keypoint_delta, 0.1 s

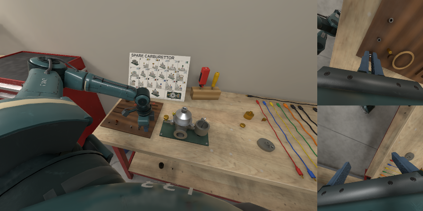R 455 235 -17, 0 100 -1, -38 0 92, 110. L -64 500 383, 1 100 0, 2 0 100, 8. Base. Head 38 42. Camera 1335, 0 66 75, 100 0 0

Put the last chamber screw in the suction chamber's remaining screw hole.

R500500500 L500494501500501495500501504 B500500500
